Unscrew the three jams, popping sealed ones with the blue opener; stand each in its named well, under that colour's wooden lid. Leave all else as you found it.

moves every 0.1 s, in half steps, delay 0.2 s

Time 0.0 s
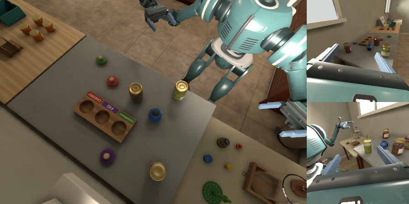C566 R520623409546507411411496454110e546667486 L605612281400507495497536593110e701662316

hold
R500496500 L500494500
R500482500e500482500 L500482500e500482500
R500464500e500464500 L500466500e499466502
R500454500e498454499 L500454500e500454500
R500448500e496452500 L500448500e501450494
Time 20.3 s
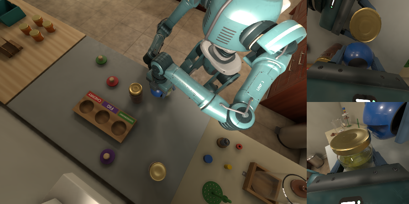C566 R524662332544526414411500454070e525660449 L510650327500600500573500432067e569604281

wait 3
L498504499
L498510499
L500512500
L502508501
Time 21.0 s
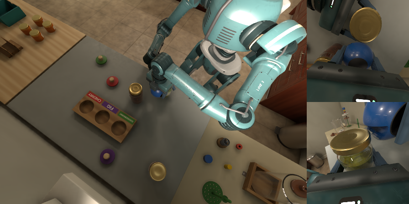C566 R524662332544526414411500454070e525660449 L510651327500600500574500432067e569604281

L504504505
L508502509
L510502511
L509502508
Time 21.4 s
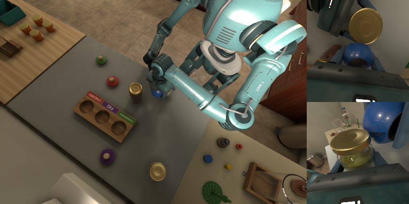C566 R524662332544526414411499454070e525660449 L510653328500600500574500432067e569605281

L508502507
L506502506500502500500
hold
hold
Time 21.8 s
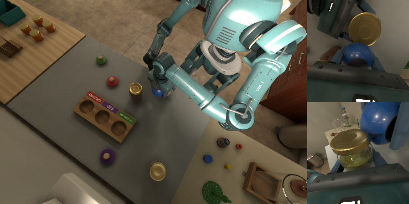C566 R524662332544526414411499454070e525660449 L511652329500600500574500433066e569605281

L502500504494502506500
L501496503486502513500
L501494503480502518500
L500492500478500522500
L502490501478500522500
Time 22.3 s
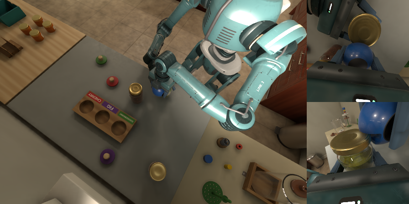C566 R524662332544526414411499454070e525660449 L511652329495600495574500432066e569604281

L502490501477500519500
L501490503482502515500
L501490503486500513500
R499506497 L501492503492500509500
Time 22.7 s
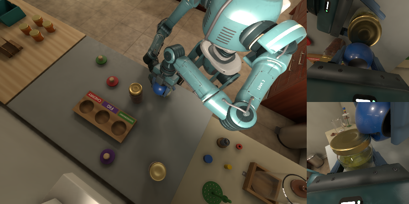C566 R524662332544526414411499454070e525660449 L511650328481596480574501433066e568601281

hold
L501494503498498503500
hold
hold
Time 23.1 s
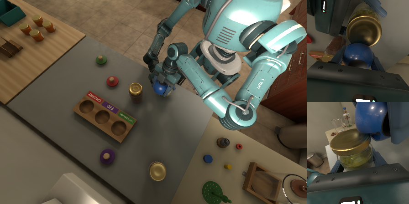C566 R524662333545525414412497453070e525660449 L511649328474593473573500431066e568601281

L499500502509498492500
L497506498519498483500
L495508497525500477500
L494508494528500475500
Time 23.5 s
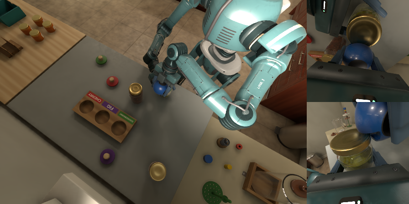C566 R524662333544525414411499454070e525660449 L511649328477594475573500432066e568601281

L491506492527500477500
L490504489523500481500
L492500491513498489500
hold
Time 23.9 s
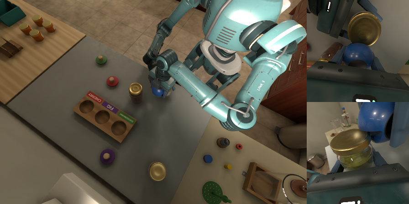C566 R524662332544526414411501455070e525660449 L510652328495600495573500432066e569603280

hold
R500498500500500500500
L492496491
hold
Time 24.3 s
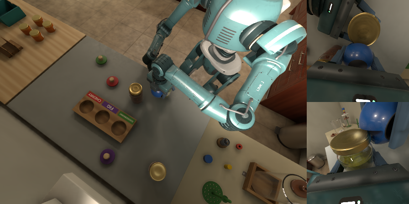C566 R523662332544526414411502455070e525660448 L510652328501600502573501432066e569604281

hold
hold
R500498500500500500500
hold
hold
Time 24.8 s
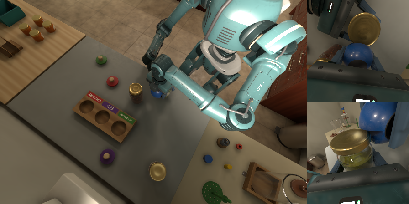C566 R523662331544526414411502455070e524660448 L510652327500600501573501432066e569604281

hold
R500498500
hold
hold
hold
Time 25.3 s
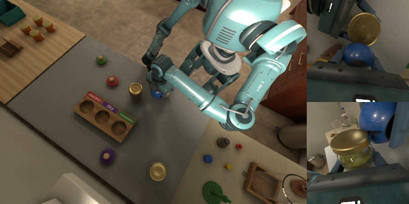C566 R522662331544526414411503455070e524660448 L509652327500600501574501432066e569604281

R502500501500500500526
hold
hold
hold
hold
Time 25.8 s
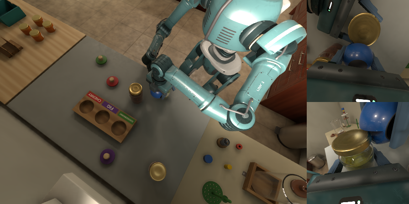C566 R523662331544526414411503455085e524660447 L509652327499600501574501432066e569604281

hold
R501500503 L500496500
R502494513498498503500 L492494493
R501484526 L483488481498500499500
R491462539 L478462478498496499500
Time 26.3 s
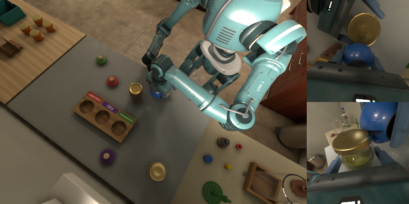C566 R523662331544526414411503455096e524660448 L509652327499600501574501432066e569604281

R481440549 L480436479500488500500
R475426548 L477442480500480500500
R473422542 L468462475500472500500
R456432532499496502500 L462478471500468500500
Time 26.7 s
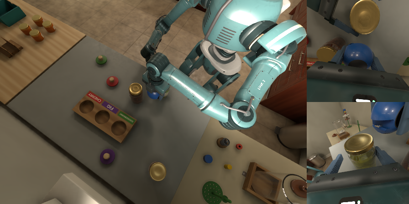C566 R521654339544526414411501454096e521657455 L505644322500600500576500435066e568600281

R434448517499492502500 L460488470497468501500
R417468503498490499500 L458492469497470501500
R412486493498490499500 L457496466500470500500
R410498487499490502500 L457498466500468500500
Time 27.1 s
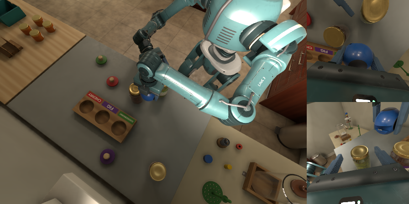C566 R511640346547527416412500452096e514651457 L497639316500600499589500454066e564596284

R410500484499490502500 L456498468499468502500
R410500484499488502500 L456498468497470501500
R411500485500490500500 L458498469497470501500
R430500489502492501500 L467500476499476502500
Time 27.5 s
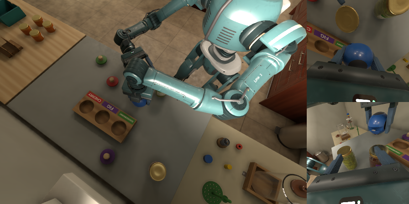C566 R491638344553526419417499445096e505644446 L488638309500600499597499477066e559595288

R453502493 L480500483499484502500
R474502497500498500500 L490498489
R491502499500500500500 L497498498500498500500
hold
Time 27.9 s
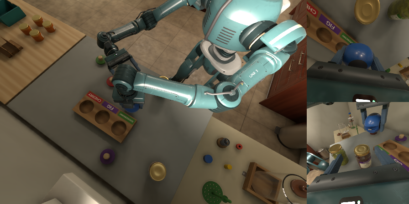C566 R476638341559526423421499439096e498634434 L481638303500600498600500495066e555593294

hold
hold
hold
hold
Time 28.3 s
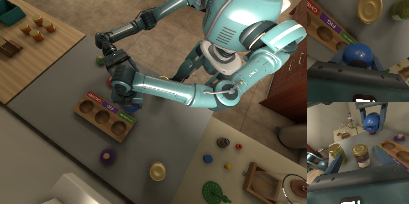C566 R474638341559526423421499439096e498633433 L480638303500600498600500496066e554593294

R506512490 L500504504
R512528479 L500512512
R523548465 L504524521
R531562455501500498500 L505530526502500501500
R534570450 L504532528
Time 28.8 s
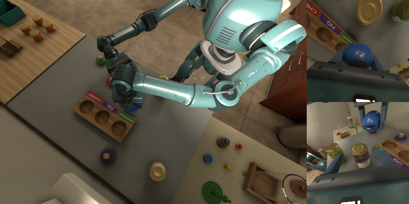C566 R476642338559526423421499439096e499634431 L480640305500600498600500496066e554594295

R533566452 L504530525503502499500
R529554459 L503528523
R524542467502502501500 L502520517
R518530478 L502514513
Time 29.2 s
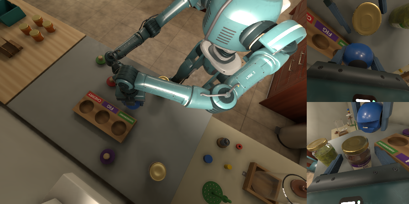C566 R483655329559525423421500439096e503638424 L481646310500600500600500495066e555598294

R510518487 L500508507
L501504503
R501502498
hold
